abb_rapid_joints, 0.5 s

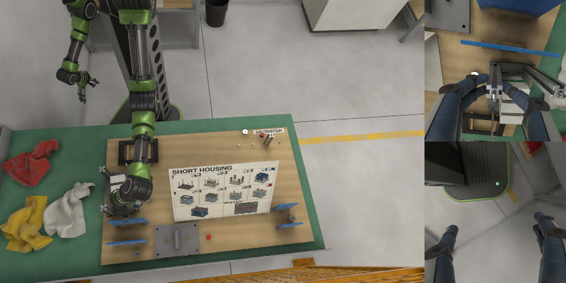R joints 1 -28 84 0 -95 0, 128 -221 677, 0 0 -100, 100 0 0, 126, tips 0 -75 146, 12 74 147, -12 74 147. L joints 27 32 68 40 -95 101, 624 423 967, -2 -2 -100, 55 -84 0, 18, tips 0 16 145, 12 -19 146, -12 -19 146. Torso joints 731. Base. Camera 717 747 2075, -40 -12 -91, -41 91 7
T_ROB_R: MoveAbsJ [0.5,-28.2,83.8,-0.3,-95.5,-0.5], vmax, fine, tool0;
T_ROB_R: g_MoveTo 126.1;
T_ROB_R: Set_thumb [0.0,-74.9,145.6];
T_ROB_R: Set_index [11.5,73.7,146.7];
T_ROB_R: Set_middle [-11.5,73.7,146.7];
T_ROB_L: MoveAbsJ [27.5,31.6,67.7,40.2,-94.6,101.3], vmax, fine, tool0;
T_ROB_L: g_MoveTo 17.9;
T_ROB_L: Set_thumb [0.0,16.1,145.1];
T_ROB_L: Set_index [11.5,-19.2,146.1];
T_ROB_L: Set_middle [-11.5,-18.7,146.2];
Set_torso [730.9];
Set_base [0.0,0.0,0.0];

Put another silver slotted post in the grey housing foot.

T_ROB_R: MoveAbsJ [0.5,-28.2,83.8,-0.3,-95.5,-0.4], vmax, fine, tool0;
T_ROB_R: Set_thumb [0.0,-74.8,145.6];
T_ROB_R: Set_index [11.5,73.6,146.8];
T_ROB_R: Set_middle [-11.5,73.6,146.8];
T_ROB_L: MoveAbsJ [26.6,30.5,69.5,37.6,-93.5,101.0], vmax, fine, tool0;
T_ROB_L: g_MoveTo 2.9;
T_ROB_L: Set_thumb [0.0,2.8,140.0];
T_ROB_L: Set_index [11.5,-6.8,142.1];
T_ROB_L: Set_middle [-11.5,-7.7,142.4];
Set_base [-0.2,0.1,0.0];
